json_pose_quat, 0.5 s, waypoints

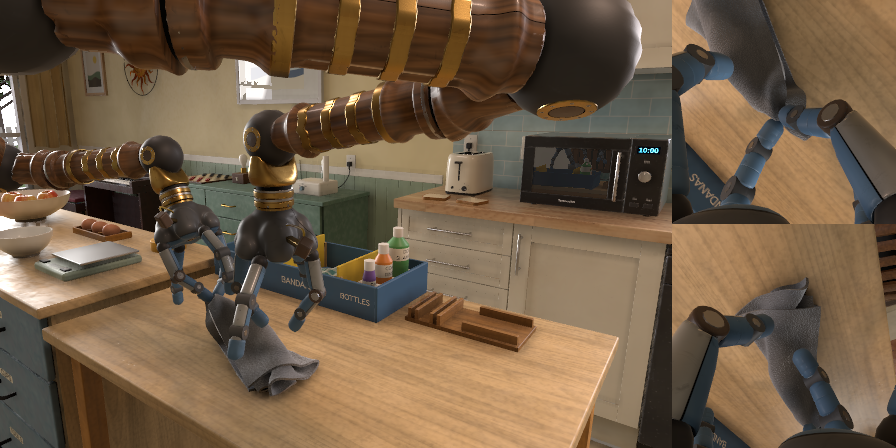R 441 -164 117, 0 -1 -100, -35 94 -1, 35, tips 0 -27 179, 138 0 162, 0 27 179, -139 0 161. L 474 52 99, 0 -44 -90, -99 9 -5, 2, tips 0 6 176, 75 0 179, 0 -15 177, -139 0 161. Base. Camera -70 -678 437, 77 60 -23, 61 -79 0
{"right": {"position": [0.441, -0.164, 0.117], "rotation": [0.001, -0.180, 0.984, -0.003], "gripper": 0.035, "thumb": [0.000, -0.027, 0.179], "index": [0.138, 0.000, 0.162], "middle": [0.000, 0.027, 0.179], "ring": [-0.139, 0.000, 0.161]}, "left": {"position": [0.474, 0.052, 0.099], "rotation": [0.150, 0.652, -0.724, 0.168], "gripper": 0.002, "thumb": [0.000, 0.006, 0.176], "index": [0.075, 0.000, 0.179], "middle": [0.000, -0.015, 0.177], "ring": [-0.139, 0.000, 0.161]}, "base": [0.000, 0.000, 0.000]}

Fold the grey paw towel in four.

{"right": {"position": [0.430, -0.146, 0.090], "rotation": [0.000, -0.176, 0.984, -0.003], "ring": [-0.139, 0.000, 0.162]}, "left": {"gripper": 0.000, "thumb": [0.000, -0.005, 0.169], "index": [0.074, 0.000, 0.179], "middle": [0.000, -0.004, 0.171]}}
